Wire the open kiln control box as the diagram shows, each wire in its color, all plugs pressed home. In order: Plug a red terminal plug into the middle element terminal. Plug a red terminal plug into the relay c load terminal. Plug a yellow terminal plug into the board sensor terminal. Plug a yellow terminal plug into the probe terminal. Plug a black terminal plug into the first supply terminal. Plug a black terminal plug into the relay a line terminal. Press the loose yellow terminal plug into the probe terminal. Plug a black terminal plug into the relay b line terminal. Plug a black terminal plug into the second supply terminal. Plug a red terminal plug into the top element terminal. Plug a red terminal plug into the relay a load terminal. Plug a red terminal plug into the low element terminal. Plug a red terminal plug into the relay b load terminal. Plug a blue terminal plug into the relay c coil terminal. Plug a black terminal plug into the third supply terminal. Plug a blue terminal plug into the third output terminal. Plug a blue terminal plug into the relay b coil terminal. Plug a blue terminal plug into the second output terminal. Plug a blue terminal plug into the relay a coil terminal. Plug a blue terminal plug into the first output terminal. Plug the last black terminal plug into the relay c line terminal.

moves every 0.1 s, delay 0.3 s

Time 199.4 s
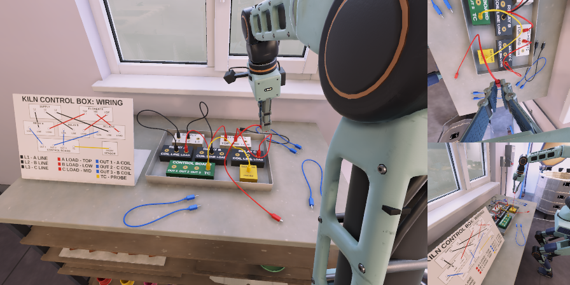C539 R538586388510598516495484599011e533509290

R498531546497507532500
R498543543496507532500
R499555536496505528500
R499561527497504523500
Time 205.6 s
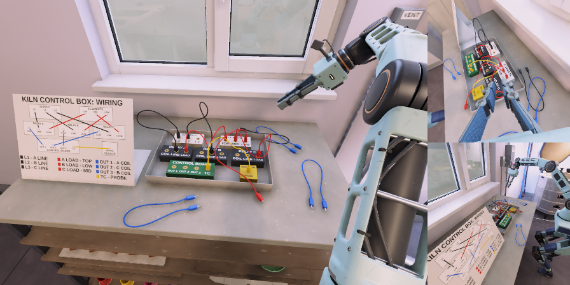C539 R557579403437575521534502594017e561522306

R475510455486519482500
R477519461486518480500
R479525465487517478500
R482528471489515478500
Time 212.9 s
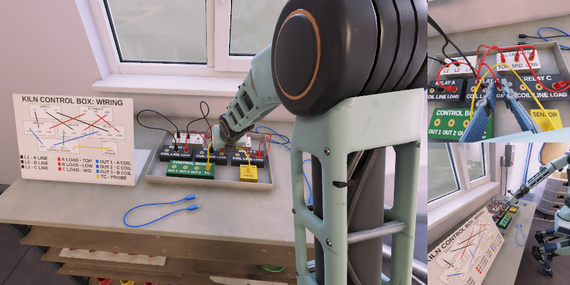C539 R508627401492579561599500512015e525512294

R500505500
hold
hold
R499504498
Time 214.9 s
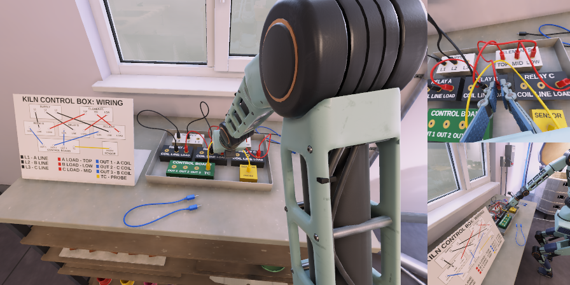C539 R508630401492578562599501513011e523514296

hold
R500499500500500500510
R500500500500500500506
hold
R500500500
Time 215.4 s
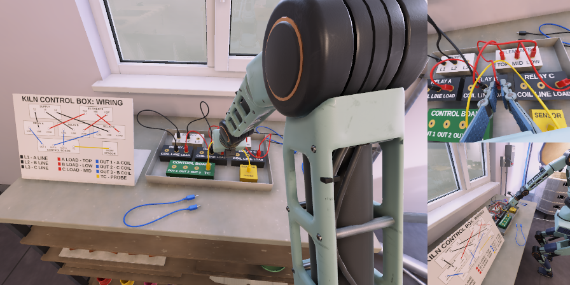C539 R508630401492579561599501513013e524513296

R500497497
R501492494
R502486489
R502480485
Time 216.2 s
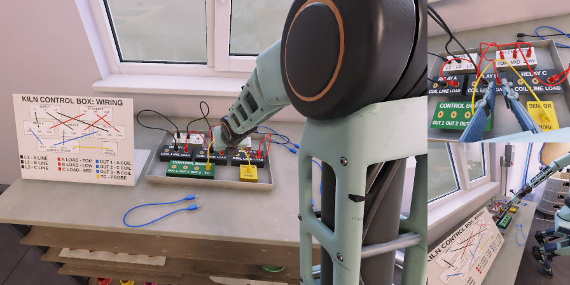C539 R509621394492578562599501513017e528509286

R504461472
R504462477
R505465498498499500500
R508469520497497499500
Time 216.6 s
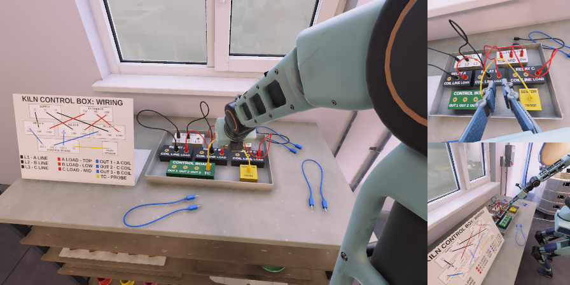C539 R511608384492578562599501513017e532504272

R515474534493493497500
R523475536490488496500
R532479537486483494500
R540485537484479491500
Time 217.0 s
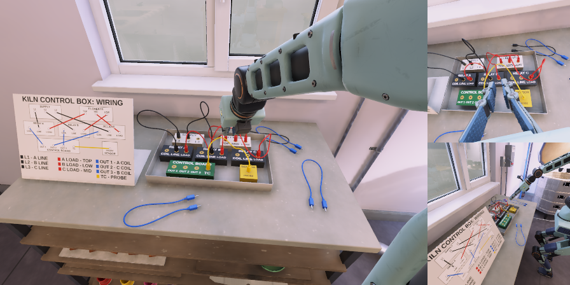C539 R515592387491582557598499517017e534503266

R544494535484477489500
R546501531485476487500
R546508526486476485500
R545514522487476483500
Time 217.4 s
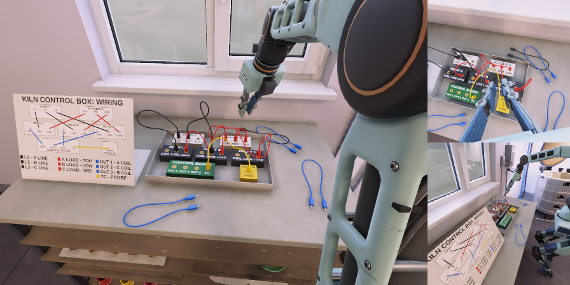C539 R531585403488594533589495546017e535511292

R543519519488477482500
R541523518488478480500
R538527517488480479500
R535531515488480478500
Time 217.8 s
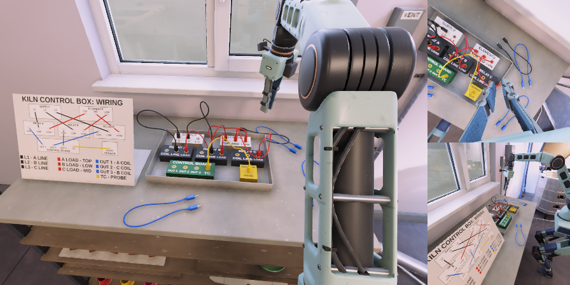C539 R550590413503599512565489576017e539528317

R532536513488481477500
R530541513488481476500
R526547513489483476500
R522552511489484476500
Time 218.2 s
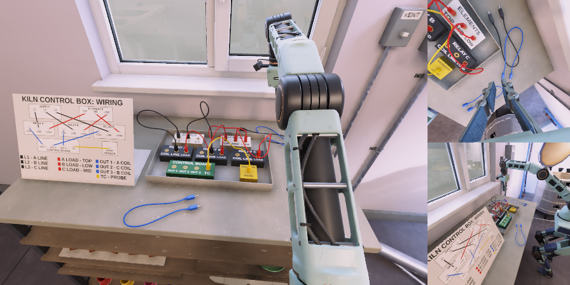C539 R566603419532595498536490593017e537547333

R515549509491488480500
R509543508494492485500
R504532506498495492500
R501522504
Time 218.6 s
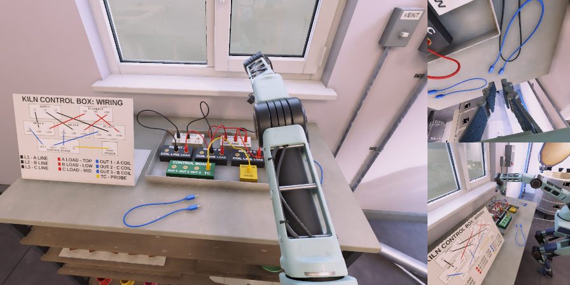C539 R575624423561579493512499599017e530562340

R501510501
hold
hold
hold
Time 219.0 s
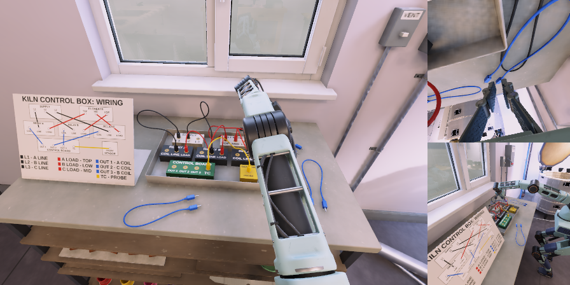C539 R576634424567574494508500600017e528568342

R507501500500502500513
R515502500500503500500
R520506499500504500500
R517508499500504500500
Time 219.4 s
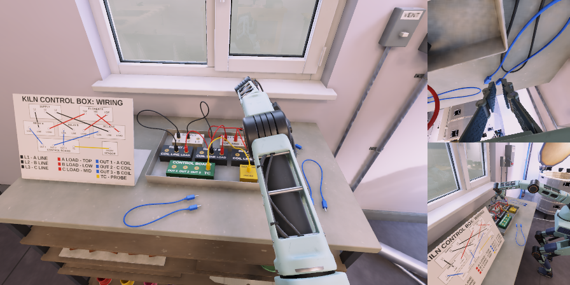C539 R577634425566574494509500600018e529569342

R514510499500504500500
R509510500500503500500
R506509499
R503508500500501500500
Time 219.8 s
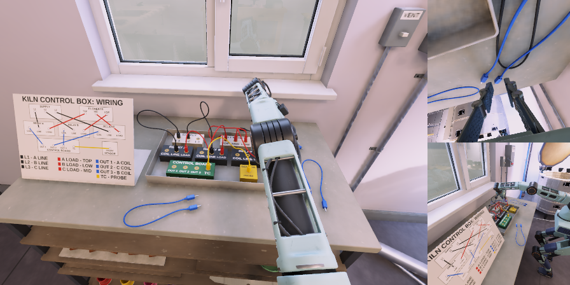C539 R584637424566575491514500599030e533574343

R502506500
R501505500
hold
R500501500
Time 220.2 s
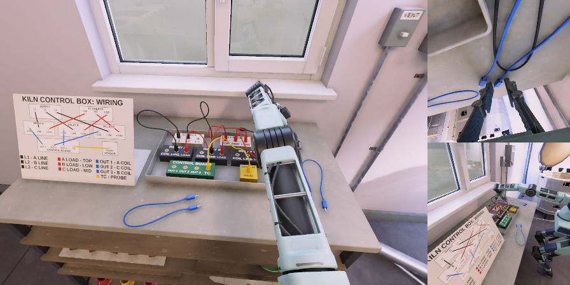C539 R586640424566575489517500599030e536580344

hold
hold
R500501500500500500470
R500500500
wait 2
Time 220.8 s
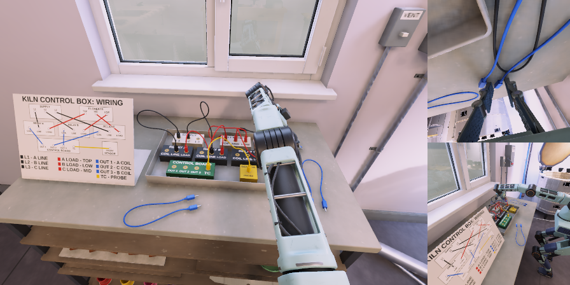C539 R587641424566575489517500599030e536580345

hold
hold
hold
R500492498
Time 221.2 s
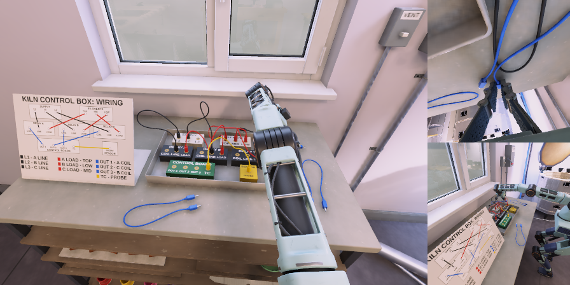C539 R587641424566575489517500599011e535580345

R499482496
R497469494
R495460491
R490449488502502503500
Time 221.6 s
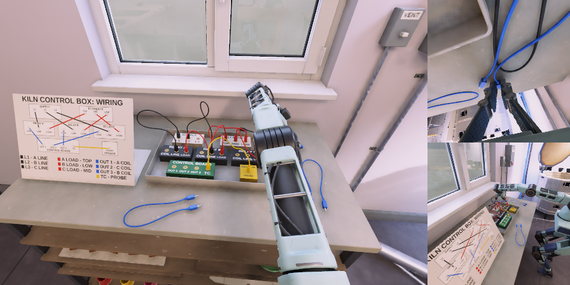C539 R587639423566574489517500599011e535576344

R485441485505505507500
R478439484510510513500
R474443484513514518500
R471452485515517520500
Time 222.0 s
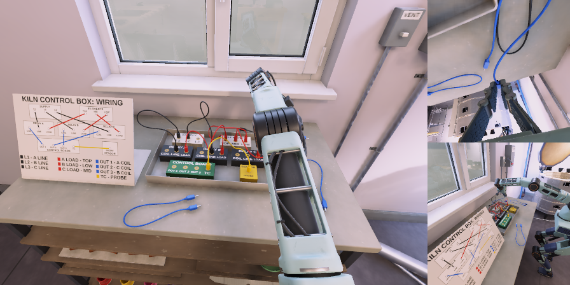C539 R583620419563577490519498598011e533557338

R469459485517519521500
R467468487517519521500
R466474488517520520500
R465481488517521519500
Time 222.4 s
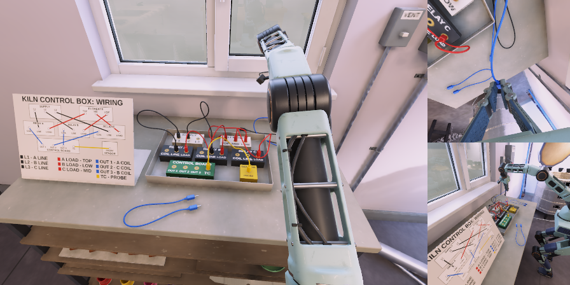C539 R573599413543590496537487592011e535541329

R463487488517521518500
R461493488517522517500
R458499487518522516500
R457506487519522515500
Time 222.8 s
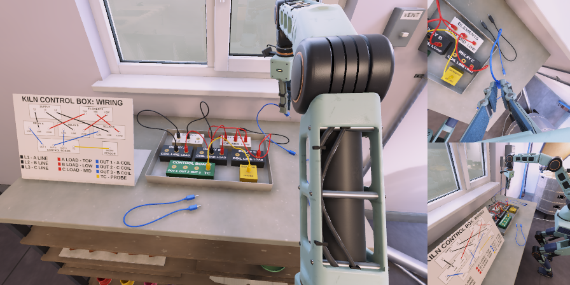C539 R557586407514598514570480568011e537519307

R457513486519522513500
R458522487519522512500
R460528488519520511500
R468530490517516509500
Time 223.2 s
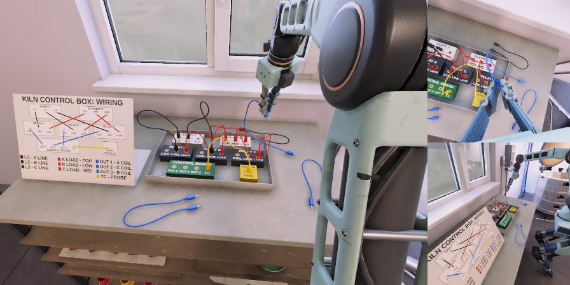C539 R539587402500592539592484536011e534508285

R477528493514512506500
R484525496510509505500
R489522498507507504500
R492521498506506503500
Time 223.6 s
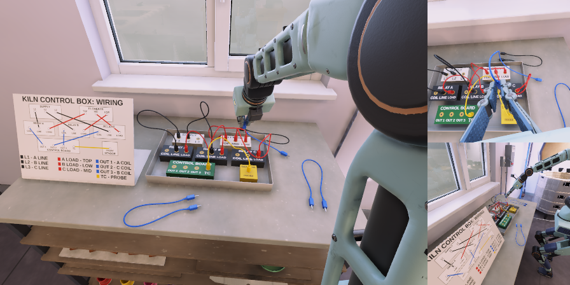C539 R524597398501580560599492509011e531505276

R493520498506504502500
R495518499504503502500
R496517499504503502500
R498517499504504501500
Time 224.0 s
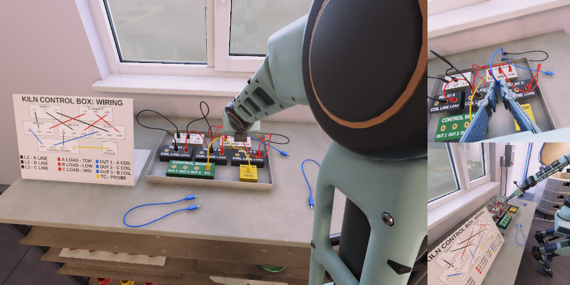C539 R518609396504571570600499496011e518507277

R497518500504502500500e448523504
R499523501502501500500
R501522501
R504515501
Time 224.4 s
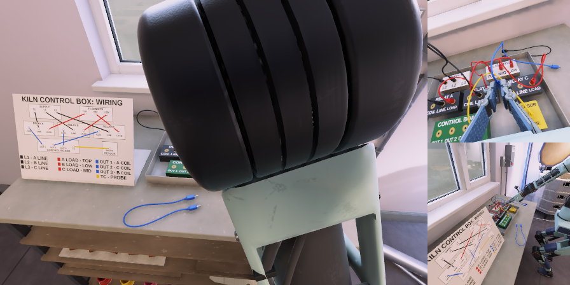C539 R517616395505567574600501492011e498514278

R507508502
R509503504
R511501504
R511500504
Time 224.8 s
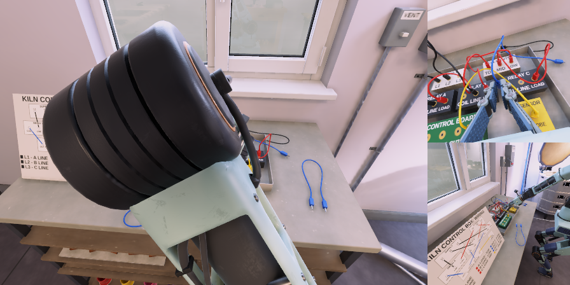C539 R517624396505566575600501492011e490520282

R508500503
R505500502
hold
hold
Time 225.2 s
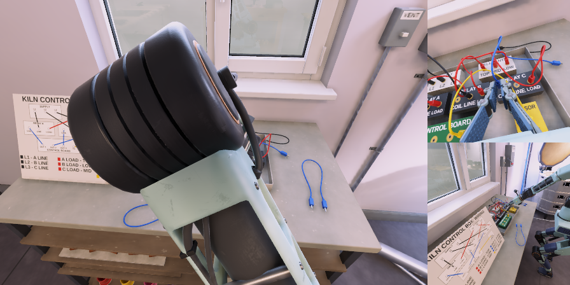C539 R522625398505566575600501492011e493520285

hold
R499500500
hold
R499501499
R499502499
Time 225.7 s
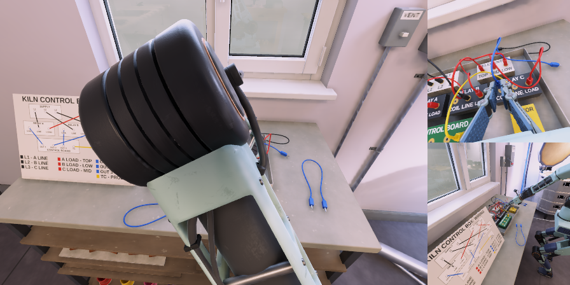C539 R522625398505566575600501492011e493520286

R500503500501500500500
R500504500
R500505500
R500505500
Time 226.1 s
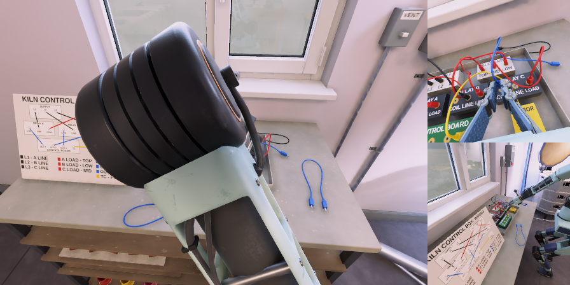C539 R522626398505566575600501492011e491521286

hold
hold
R500502501
R500501499
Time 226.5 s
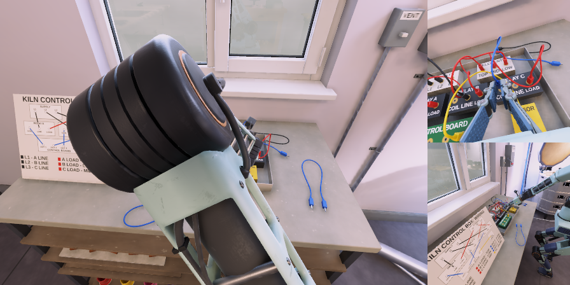C539 R522627398505565576600501492011e489522286

hold
R500501498
hold
hold
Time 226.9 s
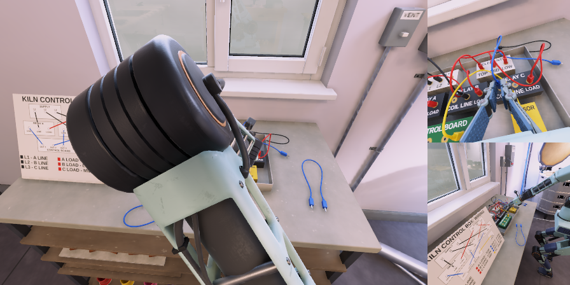C539 R522627397505565575600501492011e489522286

hold
R500504500
R500508501
R500511501e493509507
R500512501e491510506
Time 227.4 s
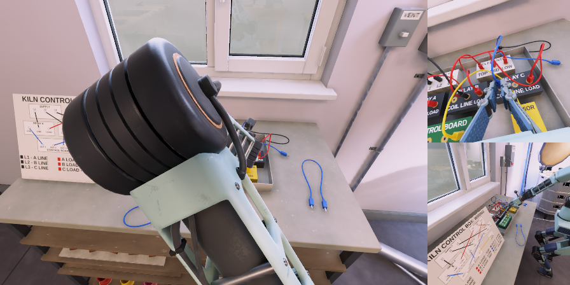C539 R522627397505565576600501492011e489523286

R500513501e492509506
R500513501
R500511500
hold
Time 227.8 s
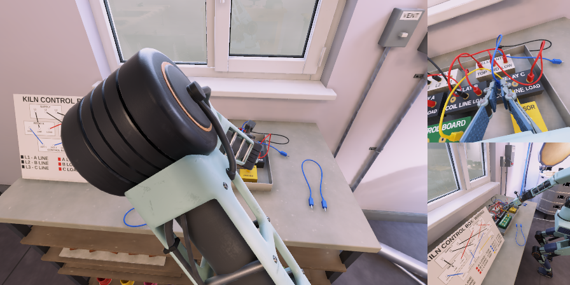C539 R522630398505565576600502492011e485526288

R500506500
R500502500
R500500500
R500499500
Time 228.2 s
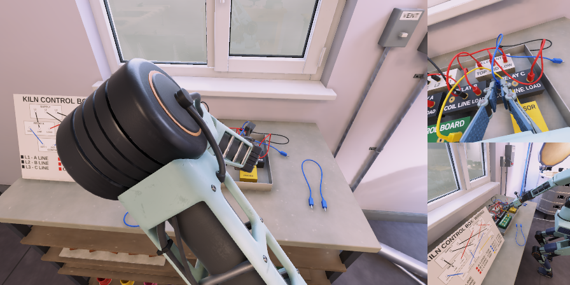C539 R522630398505564577600502492011e484527289

R500499500499500500500
hold
hold
R500499500500500500510
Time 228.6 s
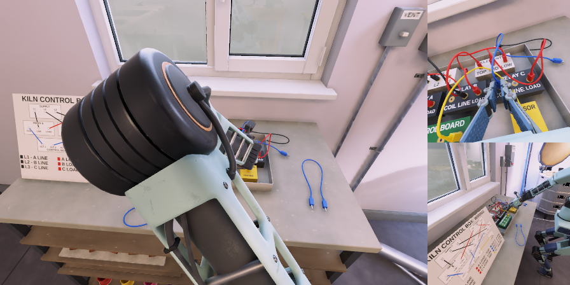C539 R522629398505566575600501492011e487524288

R500499500500500500506
R500500500
hold
hold
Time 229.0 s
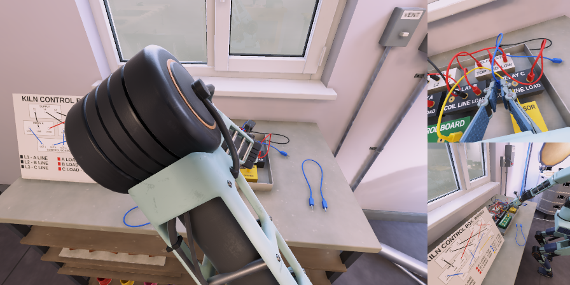C539 R522629398505566575600501492013e488524288

hold
R500499500
R500496498
R499490496
R499483494
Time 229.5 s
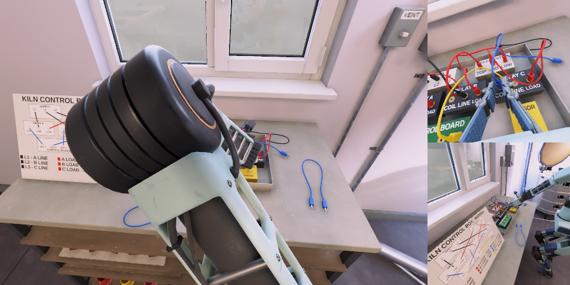C539 R522629398505566575600501492017e488524288

R500476492
R499470490
R499466488
R499460486
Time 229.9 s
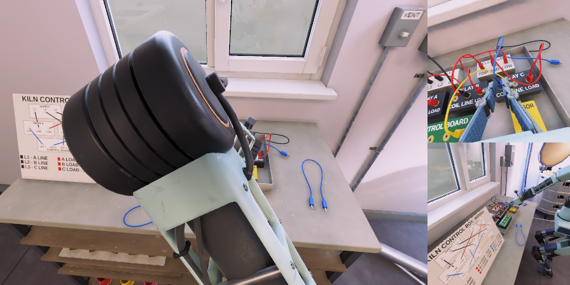C539 R522625396505566575600501492017e491520284

R499459487
R500467500
R502477515
R503483522499502501500
